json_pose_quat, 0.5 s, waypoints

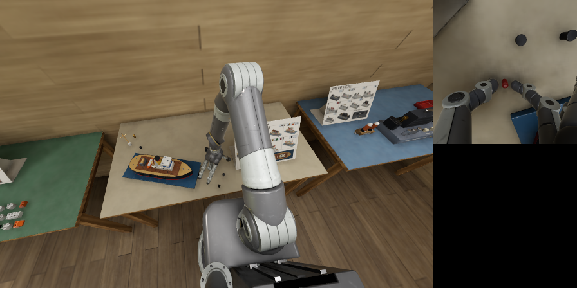R 468 109 26, -6 4 -100, -80 59 7, 22, tips 0 -24 176, 30 125 157, 0 22 178, -30 124 158. Base. Camera 12 148 926, 57 -7 -82, -12 -99 0
{"arm": {"position": [0.468, 0.109, 0.026], "rotation": [0.015, 0.452, -0.892, -0.032], "gripper": 0.022, "thumb": [0.000, -0.024, 0.176], "index": [0.030, 0.125, 0.157], "middle": [0.000, 0.022, 0.178], "ring": [-0.030, 0.124, 0.158]}, "base": [0.000, 0.000, 0.000]}

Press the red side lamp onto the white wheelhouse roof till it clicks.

{"arm": {"gripper": 0.000, "thumb": [0.000, -0.015, 0.176], "index": [0.030, 0.126, 0.156], "middle": [0.000, 0.013, 0.178], "ring": [-0.030, 0.125, 0.157]}}
